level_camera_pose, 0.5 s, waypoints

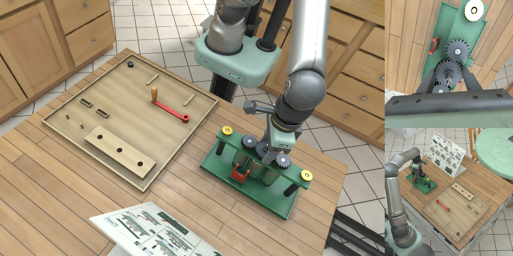R 257 563 351, 1 100 -1, 13 0 99, 55. Base. Camera 718, 8 81 58, 99 -10 0
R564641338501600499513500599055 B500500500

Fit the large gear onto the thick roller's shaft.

R564643338499600499514501599045
